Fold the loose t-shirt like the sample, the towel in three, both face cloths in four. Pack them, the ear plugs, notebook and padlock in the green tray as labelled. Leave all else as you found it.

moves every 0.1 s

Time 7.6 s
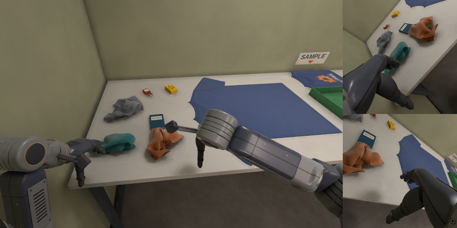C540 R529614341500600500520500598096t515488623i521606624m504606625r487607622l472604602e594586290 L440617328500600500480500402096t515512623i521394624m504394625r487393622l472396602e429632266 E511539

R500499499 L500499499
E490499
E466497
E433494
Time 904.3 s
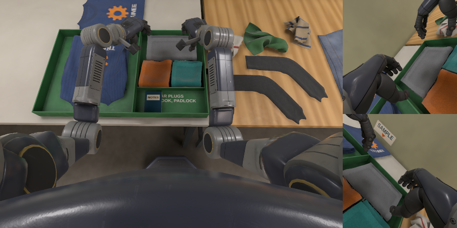C569 R521635385491596528471471591064t514508624i521586625m504586625r487586622l473588609e539622276 L474635386518594528448534422054t515488624i521419625m504418625r487418622l472416609e438621280 E500569

R496492504493496497500t501497500i500503500m500503500r500503500l500502499 L493492503497511507500t500502500i500498500m500498500r500498500l500498500
R496493504494497497500t500492500i500507500m500507500r500508500l500505499 L494492503499510509500
R496493504495496497500t500497500i500503500m500503500r500503500 L494492503499510510500t500503500i500498500m500498500r500498500l500498500
R496493505494496498500t500493500i500507500m500507500r500507500l500507497 L495493503499510510500
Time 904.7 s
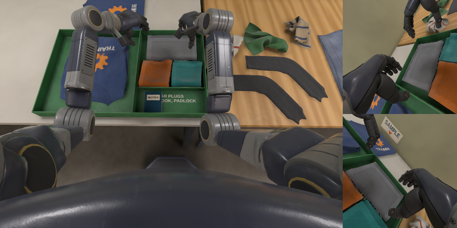C569 R519632387494598518464481591077t515501624i521593625m504593626r487594622l472593608e537617284 L471632387510597523432523431058t515490624i521416625m504416625r487416622l472414609e434615288 E500569

R496493505494497498500t500497500i500503500m500503500r500503500l500504499 L495494504500510510500t500502500i500498500m500498500r500498500l501498500
R496494506494496497500t500493500i500507500m500507500r500507500l500506497e493485518 L496495504500510510500
R496495506494496497500t500496500i500503500m500504500r500503500l500502499 L497495503500510510500t500502500i500498500m500498500r500498500l500499500
R495496505494496498500t500493500i500506500m500507500r500507500l500505497 L498496503500510510500
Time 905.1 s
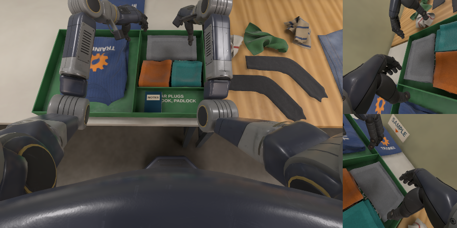C569 R517630390497600508458492591091t515494624i521600625m504599626r487600622l473598606e535611292 L468630389498597522419512443062t515492624i521414625m504414625r487414622l473411609e432610295 E500569

R496497505495497498500t500496500m500504500r500504500 L498497503500510510500t500502500i500498500m500498500r500498500l500499500
R497497504496497498500t500496499i500504499m500505499r500505500l499506497 L499497502500508508500
R499498503497498498500m500503500 L500498502500506506500
hold
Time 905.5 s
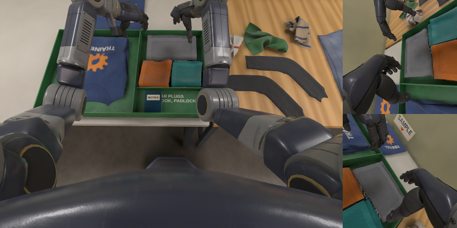C569 R516629392500600501454500589096t515489623i521604625m504605625r487606622l472602603e534606297 L467629391489597523412501453066t515493624i522413625m504413625r487412622l472410609e431605299 E500569

R500499499500500500500
hold
hold
R500499499
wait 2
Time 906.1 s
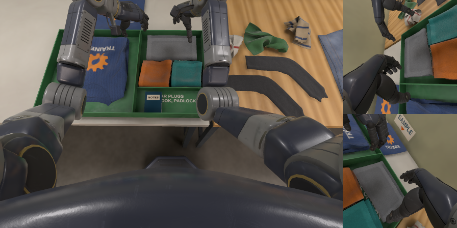C569 R516629392500600501454500589096t515489623i521605624m504606626r487606622l472604603e534605298 L467629391489597523411500454066t515493624i522413625m504413625r487412622l473410609e431605300 E500569

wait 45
B500501500
B501504500
B501507500
B501510500
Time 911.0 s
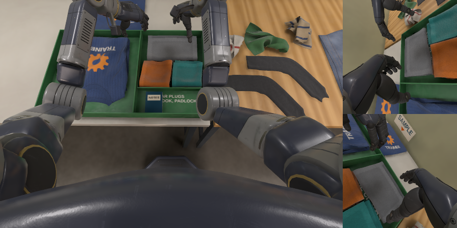C569 R515629392500600501454500589096t515489623i521605624m504606626r487606622l472604603e534605298 L467629391488597523411500454066t515493624i522413625m504413625r487412622l473410609e430605300 E500569

B502513500
B503516500
B503519500
B503522500
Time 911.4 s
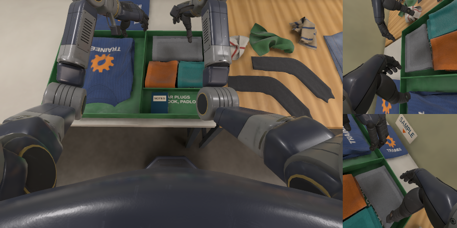C569 R516629392500600501454500589096t515489623i521605624m504606626r487606622l472604603e534605298 L467629391488597523411500454066t515493624i522413625m504413625r487412622l473410609e431605300 E500569

B503525500
B504527500
B504530500
B505533500
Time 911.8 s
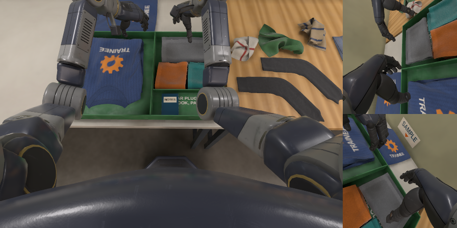C569 R516629392500600501454500589096t515489623i521605624m504606626r487606622l472604603e534605298 L467629391488597523411500454066t515493624i522413625m504413625r487412622l473410609e431605300 E500569

B505536500
B506538500
B506541500
B506544500
